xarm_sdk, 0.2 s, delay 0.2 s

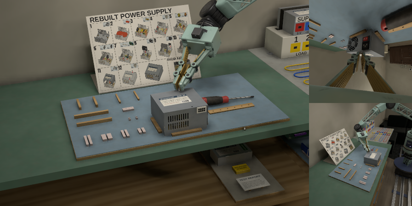R 1048 -27 124, 24 87 -44, -96 28 1, 8. Base. Camera 802 1436 816, 20 -86 -46, -98 -21 -3
arm.set_servo_cartesian([1048.2, -27.0, 123.8, 178.1, 64.0, -107.8])
arm.set_gripper_position(38)
base.move(0.0, 0.0, 0.0)

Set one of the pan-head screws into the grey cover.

arm.set_servo_cartesian([1048.0, -28.8, 121.7, 177.8, 67.4, -107.7])
arm.set_gripper_position(25)
base.move(0.1, -0.1, 0.0)
